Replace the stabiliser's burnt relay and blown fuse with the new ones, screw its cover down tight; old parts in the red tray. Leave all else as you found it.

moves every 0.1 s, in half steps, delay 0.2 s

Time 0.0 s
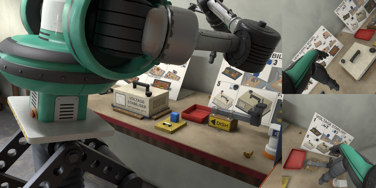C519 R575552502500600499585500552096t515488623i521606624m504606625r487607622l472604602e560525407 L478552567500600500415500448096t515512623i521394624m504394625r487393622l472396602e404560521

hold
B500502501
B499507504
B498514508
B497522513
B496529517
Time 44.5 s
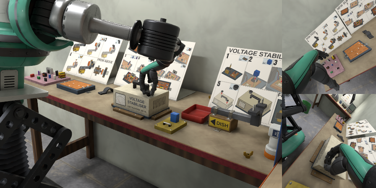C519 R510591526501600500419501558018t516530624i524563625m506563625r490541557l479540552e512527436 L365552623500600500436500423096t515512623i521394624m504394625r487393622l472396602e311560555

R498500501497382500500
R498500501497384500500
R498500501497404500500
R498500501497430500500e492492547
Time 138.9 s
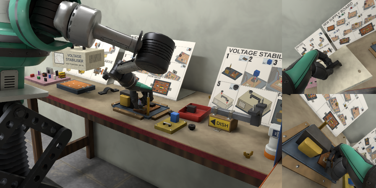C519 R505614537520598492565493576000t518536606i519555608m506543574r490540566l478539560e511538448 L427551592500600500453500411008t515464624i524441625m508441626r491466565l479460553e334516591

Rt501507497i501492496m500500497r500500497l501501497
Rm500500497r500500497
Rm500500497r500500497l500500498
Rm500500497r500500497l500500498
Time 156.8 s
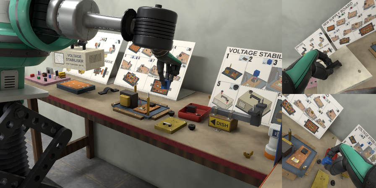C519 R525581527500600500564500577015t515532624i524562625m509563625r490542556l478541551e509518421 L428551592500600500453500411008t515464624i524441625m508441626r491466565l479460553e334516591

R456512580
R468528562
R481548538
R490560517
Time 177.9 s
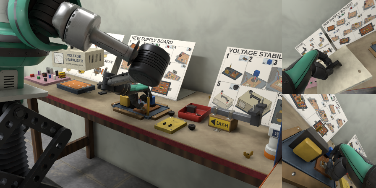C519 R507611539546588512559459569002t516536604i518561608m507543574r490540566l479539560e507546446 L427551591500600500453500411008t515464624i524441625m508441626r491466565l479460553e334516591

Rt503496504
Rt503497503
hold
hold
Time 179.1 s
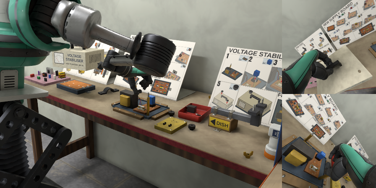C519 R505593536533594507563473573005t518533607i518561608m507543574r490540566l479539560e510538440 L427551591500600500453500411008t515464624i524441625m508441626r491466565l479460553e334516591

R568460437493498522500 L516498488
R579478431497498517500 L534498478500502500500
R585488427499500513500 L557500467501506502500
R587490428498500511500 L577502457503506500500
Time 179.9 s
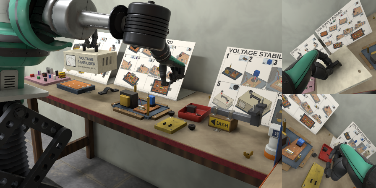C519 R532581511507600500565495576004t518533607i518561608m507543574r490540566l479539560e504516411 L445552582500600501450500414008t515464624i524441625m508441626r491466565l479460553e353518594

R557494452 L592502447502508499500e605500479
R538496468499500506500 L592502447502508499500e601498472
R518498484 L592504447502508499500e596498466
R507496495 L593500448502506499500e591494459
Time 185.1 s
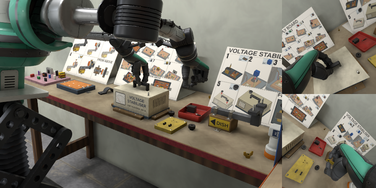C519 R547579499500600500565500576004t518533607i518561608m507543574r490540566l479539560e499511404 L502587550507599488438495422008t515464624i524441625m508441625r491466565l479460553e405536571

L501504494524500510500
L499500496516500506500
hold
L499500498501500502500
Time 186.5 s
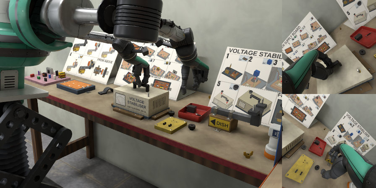C519 R547579499500600500565500576060t518504625i518594626m504564617r490540566l479539560e499511405 L502588549500600504438503422008t515463624i524441625m508440626r491466565l479460553e410534566

hold
hold
Rt500510501i500496500m500492500 Lt502483494i498509497m499508497r500501501
Rt500516501i500491500m500488500 Lt501500500i500501500m500501500r500500501
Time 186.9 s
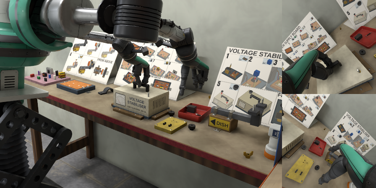C519 R547579499500600500565500576096t515488623i524602625m506606625r490540566l479539560e499511405 L502588549500600504438503422008t515463624i524441625m508440626r491466565l479460553e410534566

Rt500515501i500492500m500488500 Lt500501500i500499500m500499500r500500499
Rt500512500i500495498m500488500 L500496500t500501500i500499500m500499500r500499499
Rt500513500i500493499m500488500 L500482500t500502499i500498499m500498499
Rt500514500i500490499m500488500 L500462500i500498499m500498499e502478506
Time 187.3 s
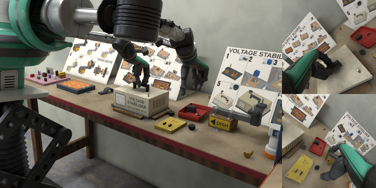C519 R547579499500600500565500576077t515502624i524593627m506595625r490540566l479539560e499511404 L502588549500600504438503422011t515465624i524439626m508439626r491466566l479460553e410534566

Rt500512500i500488500m500488500 L498440501t500509500i500492500m499492499r500498500l500501502e501468509
Rt500509500i500488500m500488500 L495426503t500514501i500487501m499488500r500497499e499464513
Rt500502500i500488500m500495500 L474424516t500514501i500488500m499489500l499500504
Rt500502500i500495500m500495500 L450430533i500493500r499498500l500500503
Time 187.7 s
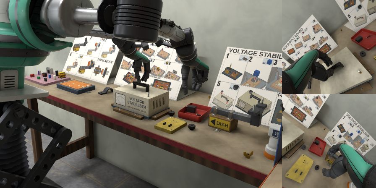C519 R547579499500600500565500576050t515517624i524583625m506581625r490540566l479539560e499511404 L502581549500600504437503422018t515468624i524436625m508435625r491465565l479460553e410531568

Rt500498500m500499500 L426450548498500501500r499498500l500501503
Rt500509499i500497500m500494499r500500499l500500499 L412474555m499499500l501501502
Rt500501500i500498500m500498500r500500501l499500500 L404488559r500499501l500500502e410498564
R500502500t500507498i500496499m500496499r500500499l500500499 L403490560498500501500r500499501e404494559
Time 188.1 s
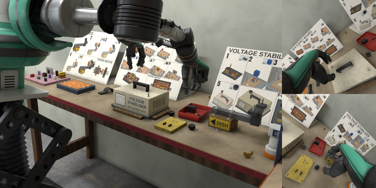C519 R547579499500600500565500576038t515520624i524574625m506573625r490540566l479539560e499511405 L493567555500600504437503422042t515482624i524424626m507425625r490462565l479461557e403526576

R507514495t500498500i500499500m500501500r500500501l500500501 L403492560r500499501e398494550
R511534492i500501500 L404492561497500502500l500500501e394496541
R515558490i500501501m500502501 L404492559e391496533
R513580491 L404492559e390494525
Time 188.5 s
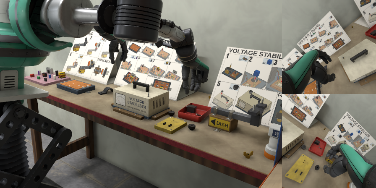C519 R547580498500600500565500576029t516526623i524570625m506569625r490540566l479539559e499512405 L474565566501600503437503422043t515482624i524424626m506424625r490460566l478461559e384525588

R510588493 L404492559498500501500e384492516
R505584497 L403492560e380488507
R502564499 L403490560498500501500e377486497
R500542500 L405490560e377482487
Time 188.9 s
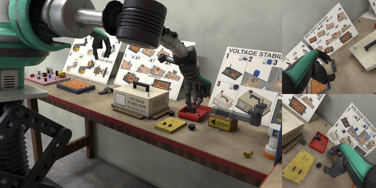C519 R550595497499600500565501576033t515523624i524571626m506571625r490540566l479539560e501515408 L454563578500600502437502422043t515482624i524424626m506424625r490460566l478461559e361524593

R499522498 L405490560498500501500
L406492557
L409492555498500501500
L418492551497500500500
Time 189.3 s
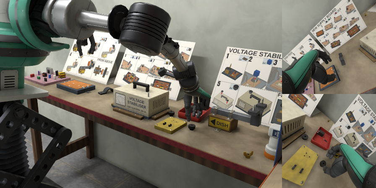C519 R550605496499600500565501576033t515523624i524571626m506571625r490540566l479539560e503518410 L435561590500600502437502422043t515482624i524424626m506424625r490460566l478461560e336521591

L437492540
L455494527498500501500
L478496513
hold
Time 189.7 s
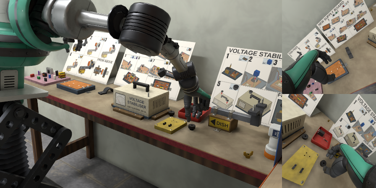C519 R550605496500600500565500576033t515523624i524571626m506571625r490540566l479539560e503518410 L418560600501600500437501423043t515482624i524424626m506424625r490460566l478461560e316517582

hold
L500500500
hold
hold
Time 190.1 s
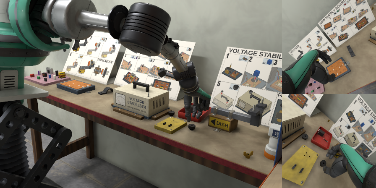C519 R550605496500600500565500576033t515523624i524571626m506571625r490540566l479539560e503518410 L415559602500600500437500423043t515482624i524424626m506424625r490460566l478461559e314516580

R500512500
R500524500
R498532501
R500532500
R499530498502500499500
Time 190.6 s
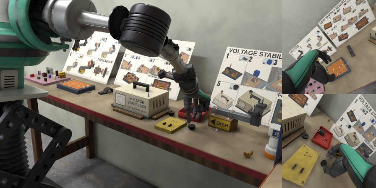C519 R550608496500600500565500576033t515523624i524571626m506571625r490540566l479539560e503519411 L415559602500600500437500423043t515482624i524424626m506424625r490460566l478461560e314516580

R499524498
R499514498
hold
hold
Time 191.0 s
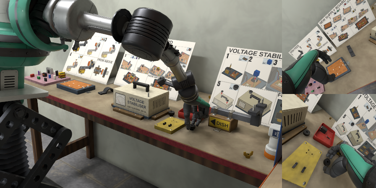C519 R550614496500600500565500576033t515523624i524571626m506571625r490540566l479539560e504521413 L415559602500600500437500423043t515482624i524424626m506424625r490460566l478461559e314516581

hold
Rt500504501i500494500m500495500
hold
Rt500505500i500493500m500494500
Rt500506500i500493500m500494500
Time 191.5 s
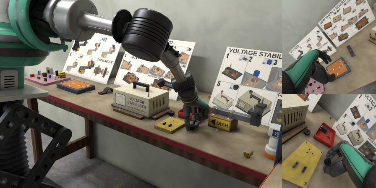C519 R550614496500600500565500576029t515524625i524568626m506569626r490540566l479539560e504521413 L415559602500600500437500423043t515482624i524424626m506424625r490460566l478461559e314516581

Rt500506500i500493500m500495500
Rt499500500i500498500m500494500
Rt500507498i499496498m500497498r500500499l500500499
Rt501514495i499493497m500495497r500500497l501500497
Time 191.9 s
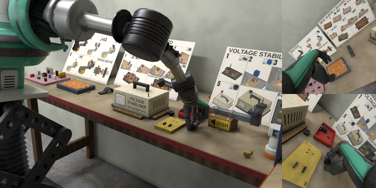C519 R550614496500600500565499576020t515528625i524562626m506564626r490540566l479539560e504521413 L415559602500600500437500423043t515482624i524424626m506424625r490460566l478461560e314516581

Rt502520493i499492497m500494496
Rt502518494m500493497r500500497l501501497
Ri498490497m500492497r500500497l501500497
Rr500500497
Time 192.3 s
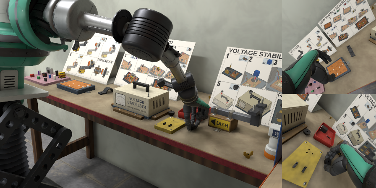C519 R550614496500600500565500576018t515530624i524562626m506563625r490540564l479539557e504521413 L415559602500600500437500423043t515482624i524424626m506424625r490460566l478461559e314516581

Rr500500497l500500498
hold
Rm499491497r500500497l500500498
R500488500500498500500
R500468500500492500500r500501498l500501498
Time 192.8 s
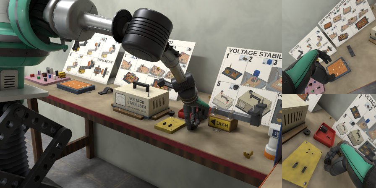C519 R550614496500600500565500576018t516530624i524562626m507563625r490540560l479540554e504521413 L415559602500600500437500423043t515482624i524424626m506424625r490460566l478461560e314516581

R502440499500486500500
R500414497500480500500
R499394498500476500500r499501499l500501499
R499386498498472501500
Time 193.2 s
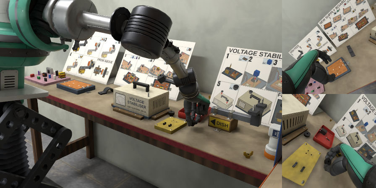C519 R550608496500600500561500579017t516530624i524561626m506563625r491541558l479540552e503519411 L415559602500600500437500423043t515482624i524424626m506424625r490460566l478461560e314516581

R491394511498466501500
R476410532500454500500r500501499l500501499
R456438556500444500500
R443468575498438501500
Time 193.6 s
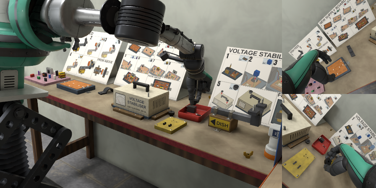C519 R550587497501600500545500589017t516530624i524561626m506563625r490541557l478541551e500513406 L415559602500600500437500423043t515482624i524424626m506424625r490460566l478461560e314516581

R433490589498434501500
R431498593501432502500e541530574
R430500592501432502500e539524583
R433496592500434500500
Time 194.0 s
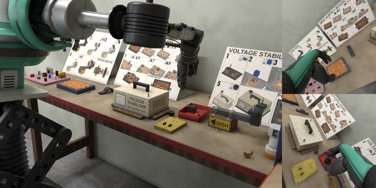C519 R539578511501600500504500600017t516530624i524561626m506563625r490542556l478542551e505516413 L415559602500600500437500423043t515482624i524424626m506424625r490460566l478461560e314516581

R430500592500436500500
R430496592500438500500
R430498592500440500500
R430498592500440500500
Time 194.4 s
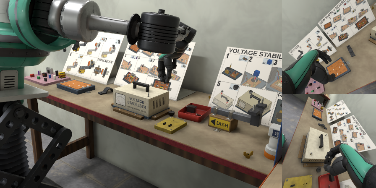C519 R525578530500600500458500591017t516530624i524561626m506563625r490542556l478542551e512522431 L415559602500600500437500423043t515482624i524424626m506424625r490460566l478461560e314516581

R430498592500440500500
R430496592502442499500e487506630
R432498588502444499500e476500628
R438498581500448500500e465498623
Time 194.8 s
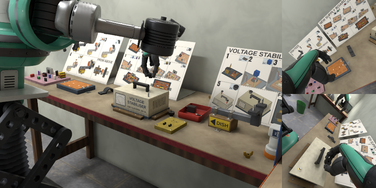C519 R511578549500600500423500564017t516530624i524561626m506563625r490542556l478542551e513527456 L415559602500600500437500423043t515482624i524424626m506424625r490460566l478461560e314516581

R451508562500458500500
R469522539500474500500
R487534516
R496538505502498499500
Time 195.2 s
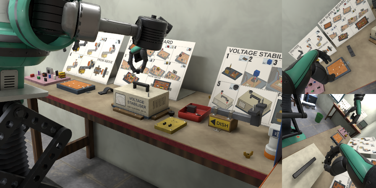C519 R498578565500600500405500533017t516530624i524561626m506563625r490542556l478542551e507527480 L415559602500600500437500423043t515482624i524424626m506424625r490460566l478461560e314516581

R500528500502500499500
hold
hold
R500500500
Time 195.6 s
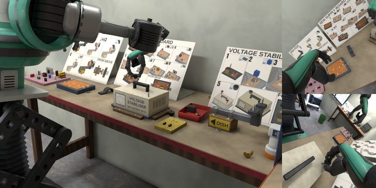C519 R497585568500600501404500528017t516530624i524561626m506563625r490542556l478542551e504530484 L415559602500600500437500423043t515482624i524424626m506424625r490460566l478461559e314516581

hold
R500502500
R500506500
R500510500
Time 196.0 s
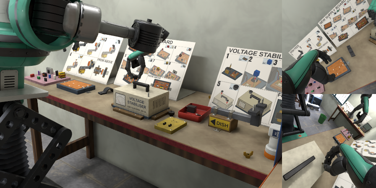C519 R497586568500600501404500528017t516530624i524561626m506563625r490542556l478542551e504530484 L415559602500600500437500423043t515482624i524424626m506424625r490460566l478461560e314516580

R500512500
R500510500
R500510500
R500512500
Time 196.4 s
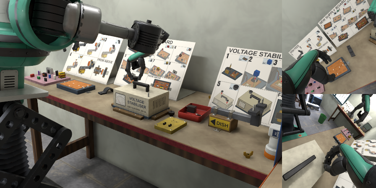C519 R497588568500600500404500528017t516530624i524561626m506563625r490542556l478542551e504531484 L415559602500600500437500423043t515482624i524424626m506424625r490460566l478461559e314516580

R500514500
R500514500
R500510500
R500510500t500517495m500492496r500501500
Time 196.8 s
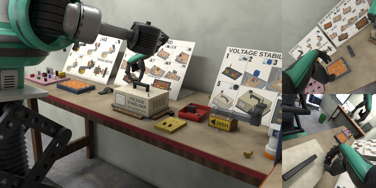C519 R497590568500600500404500528017t516530624i524561626m506563625r490542556l478542551e503532485 L415559602500600500437500423043t515482624i524424626m506424625r490460566l478461560e314516580

hold
hold
R500500500
hold
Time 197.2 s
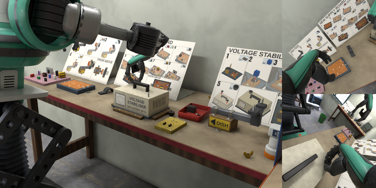C519 R497591568500600501404500528017t516529624i524561626m506562625r490543556l478542551e503533485 L415559602500600500437500423043t515482624i524424626m506424625r490460566l478461560e314516581

hold
hold
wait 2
R501502502500510500500t500516496m500493498
R501502502498524501500
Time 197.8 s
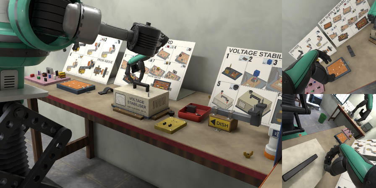C519 R497591568500600501404500528018t516529624i524561626m506562625r490543556l478542551e503533485 L415559602500600500437500423043t515482624i524424626m506424625r490460566l478461560e314516581

R501502502499548498500t500515496i498491497m500494498
R501504502499572498500
R501504502500592500500e532496418
R503506500503602500500
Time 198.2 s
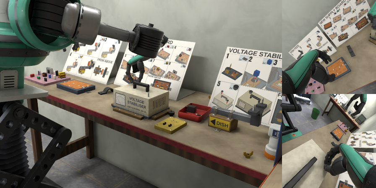C519 R496591568501600499413501549018t515529624i524561626m506562625r490543556l478542551e505534480 L415559602500600500437500423043t515482624i524424626m506424625r490460566l478461560e314516580

R503504500503600500500
R501504502503592500500
R501504502500588500500
R501504502500588500500
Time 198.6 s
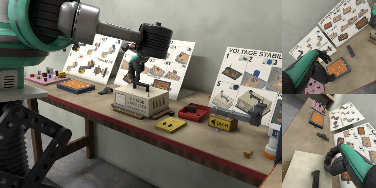C519 R496591568500600499463501593018t515529624i524561625m506562625r490543556l478542551e511532465 L415559602500600500437500423043t515482624i524424626m506424625r490460566l478461560e314516580

R501504502500590500500
R501504502502598499500
R501504502502606499500
R501502502502612499500
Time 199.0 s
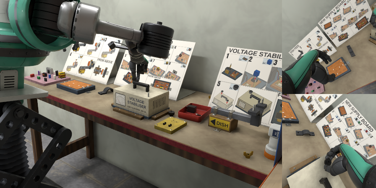C519 R496592568500600499524501597018t514528624i523560625m506562625r490543556l478542551e512531463 L415559602500600500437500423043t515482624i524424626m506424625r490460566l478461560e314516581

R501502502500614500500t503515496i499493498
R501502502500614500500e457526587
R501502502499614498500
R500502503499614498500
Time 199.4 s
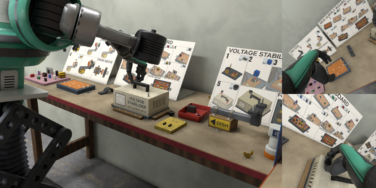C519 R496592568499600500585501552018t514528624i524560625m506562625r490543556l478542551e507537473 L415559602500600500437500423043t515482624i524424626m506424625r490460566l478461560e314516581

R498502501497614500500e435518588
R498504501498612501500t505516496e439490587
R497504502498610501500e450448585
R497502502499594498500e459436571
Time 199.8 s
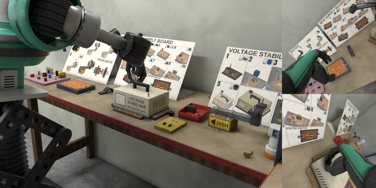C519 R497592568500600500597500476018t513529624i524560625m506563625r490543556l478542551e496542490 L415559602500600500437500423043t515482624i524424626m506424625r490460566l478461560e314516581

R498502501499572498500e465450554
R500502503498542501500
R500502503500518503500
Rt504514496i498491497m500492497
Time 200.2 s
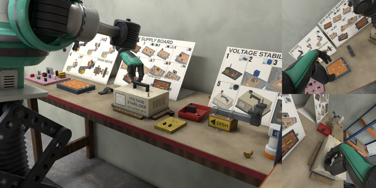C519 R497591568501600500566499425018t515530624i524561626m506564625r490543556l478542551e488532504 L415559602500600500437500423043t515482624i524424626m506424625r490460566l478461560e314516581

hold
R498502504500500500500t504512497i498492498m500493498
R498502501500498500500t501505499i500497499m500497499
R498502501500492500500t500499500i501500500m499500500
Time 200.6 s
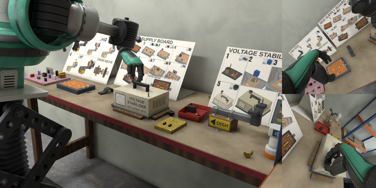C519 R497591568500600500563500423018t515530624i524561626m506564625r490543556l478542551e486531506 L415559602500600500437500423043t515482624i524424626m506424625r490460566l478461560e314516580

R500500500500476500500t500499500i500501500m500501500
R500498500500456500500t500498500i500502500m500502500
R500498500500428500500t500498500i499502500m500503500e550482460
R502496499502402499500t500495500i500505500m500504500
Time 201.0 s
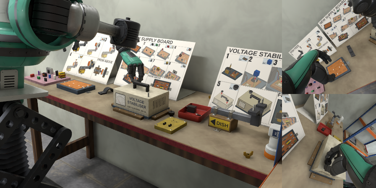C519 R497591568500600499572499430021t515528624i524563626m506565626r490543556l478542551e487531505 L415559602500600500437500423043t515482624i524424626m506424625r490460566l478461560e314516580

R500498497500388500500i500507500m500505500r500500503l500499501
R499496498500384500500t500497500i500505500m500503500r500499504l501498505e562468421
R499498498500384500500r500498507l500498504
R499498498500384500500l501498506e552470411
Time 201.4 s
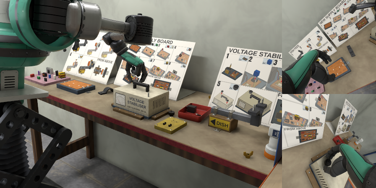C519 R497591568500600499600500492031t515524624i524569626m506570626r490543557l478542551e499527494 L415559602500600500437500423043t515482624i524424626m506424625r490460566l478461560e314516581

R499502498500384500500r500500503
R500500500500384500500r500500502l501499504e536478416
R503500500501390502500r500500502
R502498499500396503500e516472450
